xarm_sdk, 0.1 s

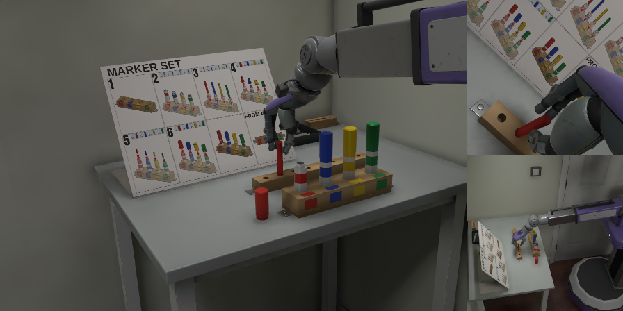R 793 24 92, 0 0 -100, 98 18 0, 22, tips 15 29 122, 24 66 123, 6 66 123, -8 31 78, -18 32 70. Base. Camera -84 503 425, 87 -37 -33, -40 -91 -5
arm.set_servo_cartesian([792.9, 23.8, 91.8, 179.8, 0.3, 100.2])
arm.set_gripper_position(196)
arm.move_thumb(15.3, 29.5, 121.5)
arm.move_index(23.5, 65.7, 122.9)
arm.move_middle(6.0, 66.2, 122.5)
arm.move_ring(-8.3, 31.2, 77.7)
arm.move_little(-18.1, 32.3, 69.6)
base.move(0.0, 0.0, 0.0)

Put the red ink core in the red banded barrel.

arm.set_servo_cartesian([793.0, 23.4, 92.0, 179.8, 0.3, 100.2])
arm.set_gripper_position(167)
arm.move_thumb(15.2, 31.8, 121.5)
arm.move_index(23.5, 62.9, 122.4)
arm.move_middle(6.0, 63.7, 122.5)
arm.move_ring(-8.0, 31.4, 77.9)
arm.move_little(-17.4, 32.9, 71.0)
base.move(0.1, 0.1, 0.0)
